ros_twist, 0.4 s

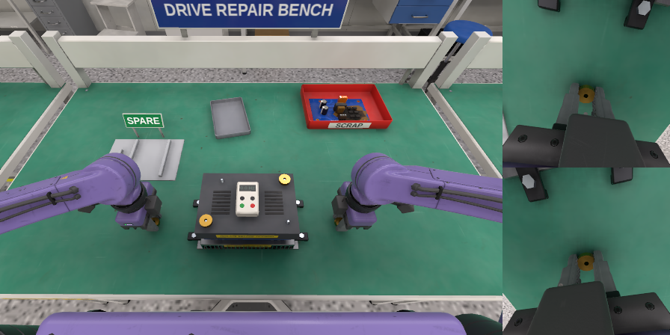R 336 -230 16, 0 0 -100, 100 0 0, 23. L 335 251 17, 0 0 -100, -100 0 0, 23. Base. Head 0 56. Camera 122 0 572, 57 0 -82, 0 -100 0

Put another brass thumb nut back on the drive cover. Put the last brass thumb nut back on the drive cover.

right_twist: {linear: {x: 0.001, y: 0.001, z: 0.159}, angular: {x: 0.00, y: 0.00, z: 0.44}}
right_gripper: {position: 0.014}
left_twist: {linear: {x: -0.001, y: -0.001, z: 0.165}, angular: {x: 0.00, y: 0.00, z: 0.45}}
left_gripper: {position: 0.014}
cmd_vel: {linear: {x: 0.000, y: 0.000}, angular: {z: 0.000}}
head: {pan: 0.00, tilt: 0.00}
